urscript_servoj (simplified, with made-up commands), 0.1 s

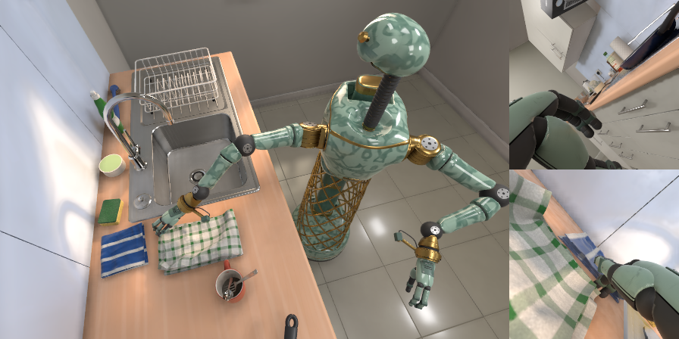R joints 118 61 7 51 65 15 -92, 437 -622 901, 21 -28 -94, 56 -75 35, 0, tips 41 82 73, 18 84 105, 3 82 105. L joints 81 63 78 121 -3 50 -83, 494 178 922, 57 -10 -82, -82 7 -57, 40, tips 13 -13 105, 18 -66 105, 4 -66 105. Torso joints 654. Camera 691 -212 1771, -54 -16 -83, -22 98 -4
right: servoj([2.0580, 1.0584, 0.1174, 0.8979, 1.1381, 0.2639, -1.6048])
right: rq_move(255)
right: set_thumb([0.041, 0.082, 0.073])
right: set_index([0.018, 0.084, 0.105])
right: set_middle([0.003, 0.082, 0.105])
left: servoj([1.4224, 1.1072, 1.3620, 2.1090, -0.0471, 0.8728, -1.4453])
left: rq_move(129)
left: set_thumb([0.013, -0.013, 0.105])
left: set_index([0.018, -0.066, 0.105])
left: set_middle([0.004, -0.066, 0.105])
set_torso([0.654])

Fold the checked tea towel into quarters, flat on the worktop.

right: servoj([2.0878, 1.0351, 0.1148, 0.8250, 1.6014, 0.2933, -2.0742])
right: set_index([0.018, 0.084, 0.106])
left: rq_move(128)
